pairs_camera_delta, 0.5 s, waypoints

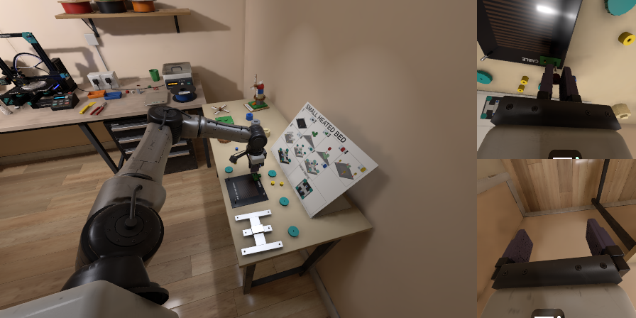R 218 472 269, 0 71 70, -30 -67 68, 94. L 69 38 815, 0 71 70, -25 -68 69, 15. Base. Head 73 45. Camera 1463, 0 -71 -70

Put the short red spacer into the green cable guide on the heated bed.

R: position x=+0 y=+0 z=+0 | L: position x=+0 y=+6 z=+6 rotation rx=-0.1 ry=+0.0 rz=+0.0 grip=-15 | base forward=+0 left=+0 turn_left=+0.0
